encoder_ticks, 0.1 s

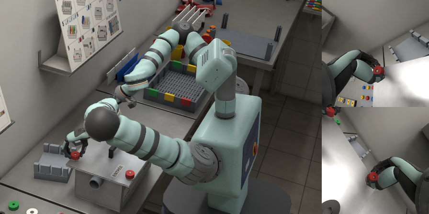R joints 119 55 -100 120 -131 68 -113, 478 -53 162, -1 0 -100, 96 27 -1, 21, tips 14 23 104, 20 56 105, 5 57 105. L joints 126 62 -112 124 -134 91 -88, 480 176 162, 0 1 -100, -87 -50 0, 21, tips 14 -21 104, 20 -54 105, 5 -55 105. Torso joints 228. Base. Camera -192 1438 1256, 26 -81 -53, -93 -36 11
3398,2674,905,3414,560,2818,763,21,14,23,104,20,56,105,5,57,105,3479,2751,773,3456,526,3078,1042,21,14,-21,104,20,-54,105,5,-55,105,228,0,0,2048

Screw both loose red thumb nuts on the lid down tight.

3441,2584,888,3382,529,3027,968,7,14,41,98,19,49,103,5,48,102,3449,2860,782,3504,515,2869,852,6,13,-36,100,19,-45,102,5,-48,102,228,0,0,2048
